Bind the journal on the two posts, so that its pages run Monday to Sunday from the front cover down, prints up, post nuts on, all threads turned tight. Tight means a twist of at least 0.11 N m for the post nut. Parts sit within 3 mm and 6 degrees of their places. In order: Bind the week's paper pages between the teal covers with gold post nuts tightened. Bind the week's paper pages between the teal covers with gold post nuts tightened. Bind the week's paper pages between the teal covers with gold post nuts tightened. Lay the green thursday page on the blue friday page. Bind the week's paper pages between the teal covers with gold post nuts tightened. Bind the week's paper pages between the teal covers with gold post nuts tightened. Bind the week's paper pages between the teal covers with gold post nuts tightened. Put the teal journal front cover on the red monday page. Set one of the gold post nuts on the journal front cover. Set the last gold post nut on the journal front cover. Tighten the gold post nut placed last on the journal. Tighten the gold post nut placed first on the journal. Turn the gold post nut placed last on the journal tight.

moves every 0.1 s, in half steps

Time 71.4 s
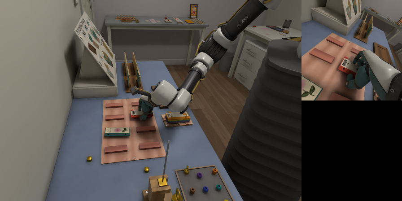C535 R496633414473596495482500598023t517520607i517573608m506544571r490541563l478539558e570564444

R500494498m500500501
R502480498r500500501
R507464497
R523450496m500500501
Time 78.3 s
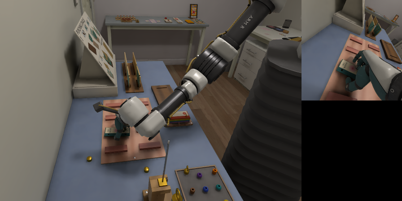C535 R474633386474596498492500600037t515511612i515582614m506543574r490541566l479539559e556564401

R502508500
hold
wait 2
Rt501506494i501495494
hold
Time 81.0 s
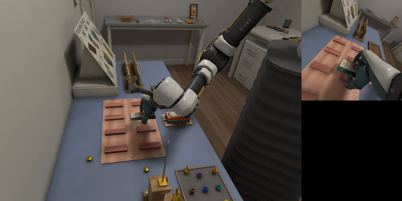C535 R501620396474596496486500599025t516519606i516576608m506544571r490540563l478540557e571569432

R604500539500492500500
R604498539500492498500
R601498536502492498500
R591500532502496500500
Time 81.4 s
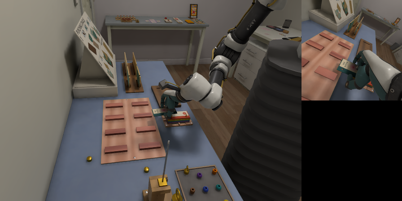C535 R523620405474596495480500598025t516519606i516576608m506544571r490540563l478540557e588569446

R578502528
R557504519500500500500
R538506512
R520504504
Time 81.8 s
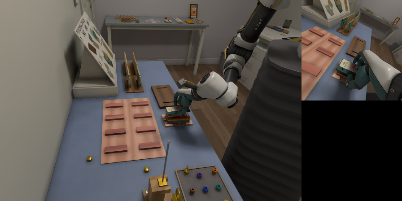C535 R536621410474596495480500598025t516519606i516576608m506544571r490540563l478540557e602567450

R508500502
hold
hold
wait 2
R499498496
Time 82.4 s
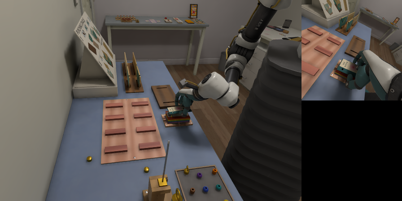C535 R537622410474596495480500598025t516519606i516576608m506544571r490540563l478540557e603567450

R499498494
hold
hold
hold
R500506500500502502500
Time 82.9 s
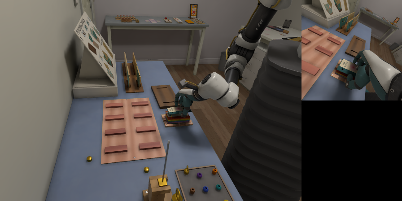C535 R537622410474596495480500598025t516519606i516576608m506544571r490540563l478540557e603567450

R500514500499504504500
R500514498
R500510498
R500510498
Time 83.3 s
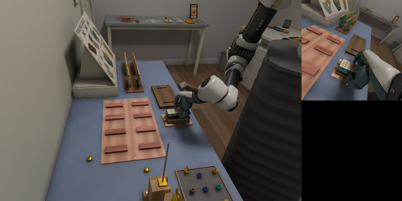C535 R536625410472596495482500598025t516519606i516576608m506544571r490540563l478540557e604568449

R500510498
R501512496
R502512498
hold
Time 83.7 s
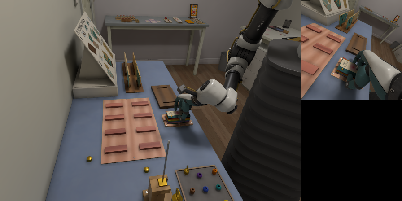C535 R536628410472596495482500598025t516519606i516576608m506544571r490540563l478540557e604568448

hold
hold
Rt500501500i500499499
Rt499500500i500499500
Rt499498500i500502500
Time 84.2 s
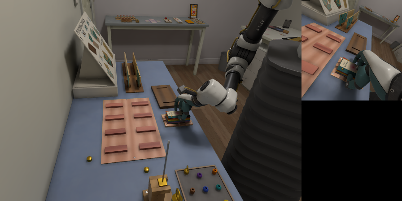C535 R537628410472596495482500598026t516519606i516576608m506544571r490540563l478540557e604568448

R500496498t499495503i499505502
R500486498t500493506i499507506m500500501r500500501l500500501
R500474498t500495505m500500502r500500502
R501464496t500497503m500500503r500500502l500500501
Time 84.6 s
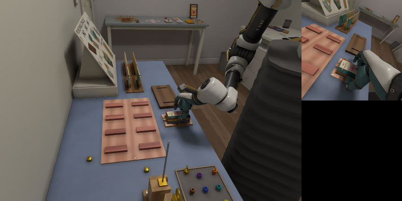C535 R537626410472596495482500598036t515512612i515583613m506544572r490540564l478540558e604568449

R501462496r500500502l500500501
R500474498
hold
Rl501499501
